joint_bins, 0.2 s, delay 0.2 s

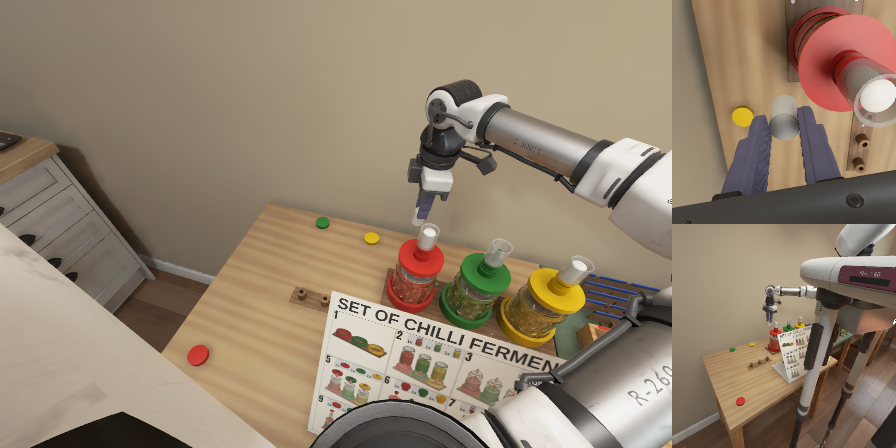R joints 40 109 -89 103 -72 86 -51, 721 114 243, 1 1 -100, -92 -40 -1, 22. Torso joints 678. Base. Camera 239 41 670, 59 35 -73, 51 -86 0

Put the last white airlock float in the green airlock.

154 130 139 134 133 135 111 40 128 128 128 128
